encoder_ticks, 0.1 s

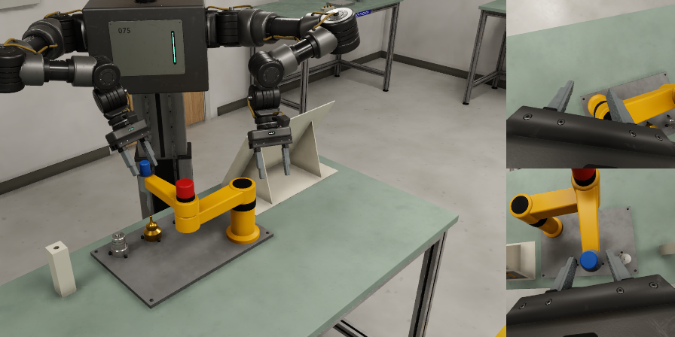R joints 93 14 -102 132 -69 -35 -21, 429 -16 1128, 37 37 -85, 70 -71 0, 55. L joints 104 50 -118 131 -70 -32 -2, 492 335 1122, 46 8 -88, 17 -99 0, 61. Torso joints 924. Base. Camera 1728 135 1824, -87 10 -48, 11 99 0
3110,2204,892,3549,1268,1650,1810,55,3230,2614,711,3538,1247,1683,2024,61,924,0,0,2048

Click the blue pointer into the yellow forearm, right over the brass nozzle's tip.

3153,2204,910,3574,1252,1691,1850,55,3230,2614,710,3539,1247,1682,2025,61,924,0,0,2048
